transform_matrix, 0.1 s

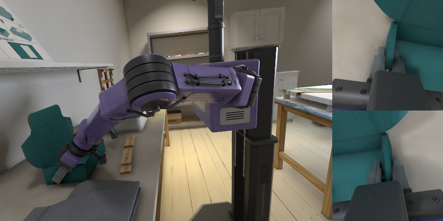R 669 -15 35, 66 4 -75, 4 -100 -1, 20. L 671 191 26, 68 0 -73, 0 -100 -1, 13. Base. Camera 295 726 363, -3 -97 -25, -99 5 -9
right matrix: 0.753 0.040 0.657 0.669 0.020 -0.999 0.037 -0.015 0.658 -0.015 -0.753 0.035; gripper: 0.020
left matrix: 0.729 -0.004 0.684 0.671 -0.007 -1.000 0.002 0.191 0.684 -0.006 -0.729 0.026; gripper: 0.013
base: 0.000 0.000 0.000

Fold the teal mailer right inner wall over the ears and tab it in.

right matrix: 0.759 0.039 0.650 0.671 0.046 -0.999 0.006 -0.018 0.650 0.025 -0.760 0.026; gripper: 0.011
left matrix: 0.721 -0.012 0.693 0.673 -0.009 -1.000 -0.008 0.191 0.693 -0.001 -0.721 0.013; gripper: 0.004
